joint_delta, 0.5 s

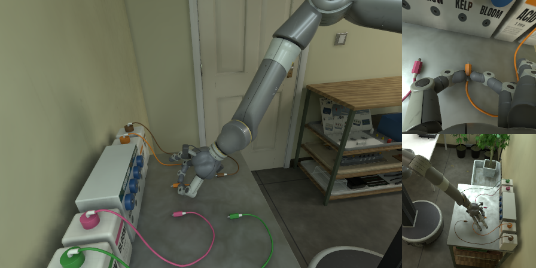R joints 44 69 24 91 10 -24 49, 756 -298 26, 70 -18 -69, -9 -98 16, 7, tips 0 -18 158, 30 108 170, 0 13 160, -30 108 169. Torso joints 914. Camera 769 263 509, -15 -87 -47, -98 21 -6

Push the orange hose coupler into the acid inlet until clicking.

R478465542555556434543493t500510494i500489506m500482489r500490505
